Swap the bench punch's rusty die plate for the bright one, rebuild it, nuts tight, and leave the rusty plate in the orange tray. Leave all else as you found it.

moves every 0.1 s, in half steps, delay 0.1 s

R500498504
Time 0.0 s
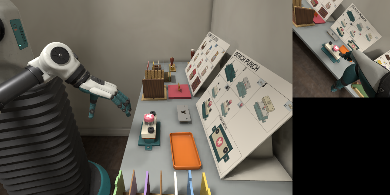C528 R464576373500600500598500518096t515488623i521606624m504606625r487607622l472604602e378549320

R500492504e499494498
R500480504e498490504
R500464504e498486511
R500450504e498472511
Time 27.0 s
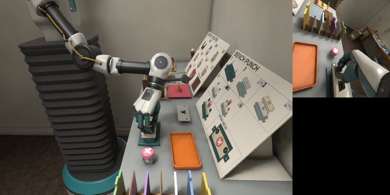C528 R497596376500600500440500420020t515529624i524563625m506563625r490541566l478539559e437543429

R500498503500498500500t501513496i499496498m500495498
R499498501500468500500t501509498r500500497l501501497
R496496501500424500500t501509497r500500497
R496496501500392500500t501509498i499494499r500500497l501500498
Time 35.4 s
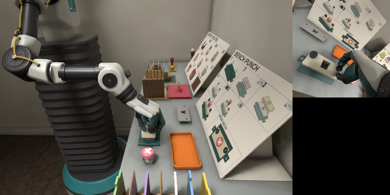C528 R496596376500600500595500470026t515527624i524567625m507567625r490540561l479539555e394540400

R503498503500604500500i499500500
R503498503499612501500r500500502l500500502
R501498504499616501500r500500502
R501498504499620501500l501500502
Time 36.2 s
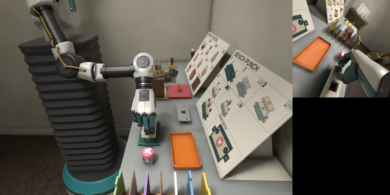C528 R497596376501600500471501404022t515529624i523565625m507564625r490540566l478539559e426548427

R498494504500578503500t500504500i500496500m500496500
R498494504500536503500t501500500i500501500m499500500
Rt501505499i500499500m499497499r500500499
Rt501511497i499496499m499495498r500500497l501501498
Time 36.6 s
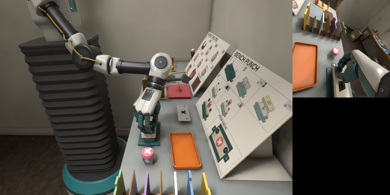C528 R497596376500600500440500420020t515530624i524564625m506564625r490540566l478539559e437543429

Rt501515495i499493498m500493497
Rr500500497l501501497
R497496503500494500500t501514496i499492498m500492497r500500497
R497496503500458500500l501500498
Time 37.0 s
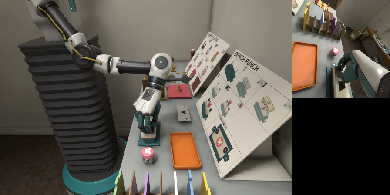C528 R497596376500600500441500419016t516532624i524563625m506563625r490540562l479540556e437543429

R496496501500416500500t500513496r500500497l500500498
R496496501500388500500l500500498
R496496501500380500500
R496496501500378500500r500501497l500501498
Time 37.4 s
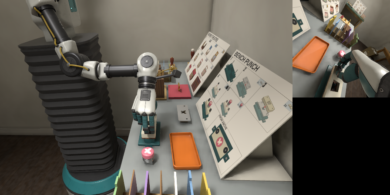C528 R496596376500600500503500400016t516532624i524563625m506562625r490540560l479540554e418551425

R497496503500378500500
R499496501501378499500
R497496503501380499500r500501498l500501498
R497496503501388499500
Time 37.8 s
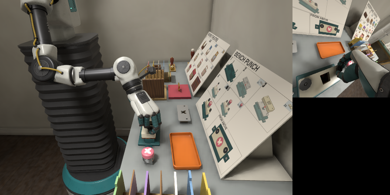C528 R496596376499600500575500434016t516532624i524563625m506563625r490541557l478541552e399547409

R497496503501398499500
R499496501501406499500t499513496r499502499
R499496501501416499500
R499496501501420501500
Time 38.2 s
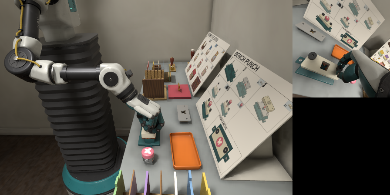C528 R496596376500600499600500493016t515532624i524563625m506563625r490543556l478542551e395536396

R499496501501424501500
R499496501501422501500
R497496500501422499500
R499496501501420499500
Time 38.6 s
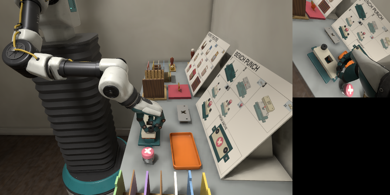C528 R496596376500600499590501544016t514532624i524562625m506563625r489543556l478542551e403531392

R499496501501418501500
R499496501501414501500
R499496501501422501500t501507498i499496498m500495498
R498494504500444500500t500501500i500499500m500499500
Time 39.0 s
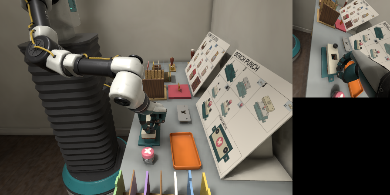C528 R497596375500600500553500585016t515532624i524562625m506563625r489543556l478542551e423529397

Rt500498500i500502500m500502500
R496496501499506501500t499497500i500504500m500505500
R496496501499536501500m500504500
R496496501497566500500
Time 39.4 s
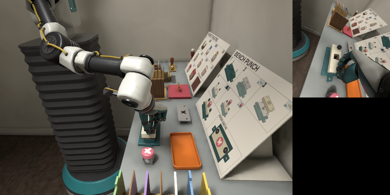C528 R496596375499600500552501586023t514528624i523566625m506567625r489543556l478542551e424529397

R496496504499586499500t500499500i500502500r500499502l500499501
R496496504500590497500t501499500r500498506l501497503
R498494504500584497500
R501496504500580497500t500499500l501499505
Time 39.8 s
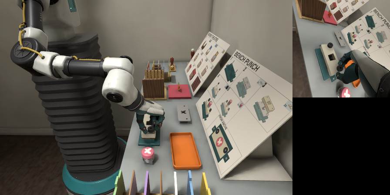C528 R496596375499600499590501544025t515528624i524568625m506567625r490541560l478539553e403531392

R501496504500578497500t500499500r500500502
R500496506500578497500
R500496506499578499500r500500502l500500502
R501496504500584500500
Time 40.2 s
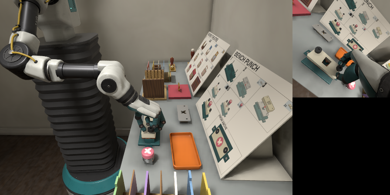C528 R496596376500600500600500492026t515527624i524568625m506567625r490541563l478539557e394536396

R501498504500588500500r500500502
R503498503499596499500l501500501
R501498504497608500500l501500501
R503498503499616501500r500499501l501500501
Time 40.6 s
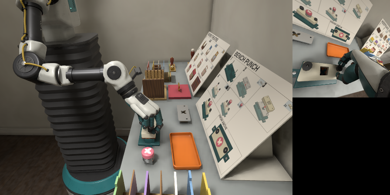C528 R496596376500600500575500433026t515527624i524568625m506567625r490541564l479539558e398547409

R503498503499618501500l500500501
R503498503499620501500r500499501
R501498504499618501500
R501498504500618503500t500504500i500496500m500495500
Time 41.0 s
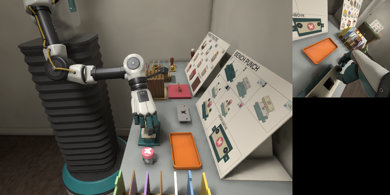C528 R496596376501600500513500401026t515527624i524568625m506567625r490540565l478539559e411551421

R501496504500618503500
R500494503500602503500i500496500m500495500
R498494504500562503500t500498500i500496500m500496500
Rt501500500i500501500m500498499
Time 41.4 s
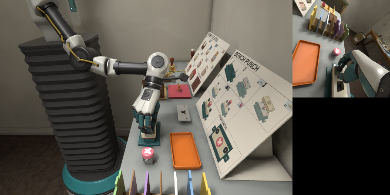C528 R497596376500600500441500419019t515529624i524563625m506563626r490540566l478539559e437543429

Rt501507498i500498499m500496498r500500499l501500499
Rt501512497i499496498m500494497r500500497l501500497
Rt501514496i499494498m500494497
Rr500500497
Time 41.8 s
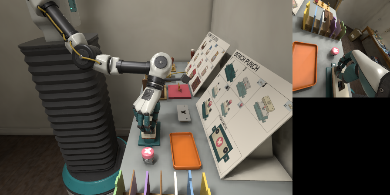C528 R497596376500600500440500420016t515531623i524564625m506561625r490540563l479539557e437543429

R499496501500482500500i499493499m500494498r500500497l501500498
R499496501500442500500i499493498l501501498
R499496501499402499500r500500497l500501498
R496496501500384497500r500501497l500500498
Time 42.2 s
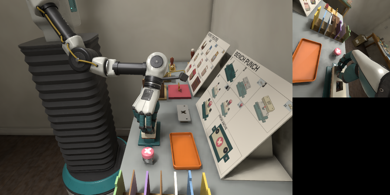C528 R497596376499600500471500404016t515532623i524563625m506561625r490540560l479540555e427548428

R496496501501380499500
R499496501500382500500r500501498l500501498
R499496501500378500500
R499496501500380500500
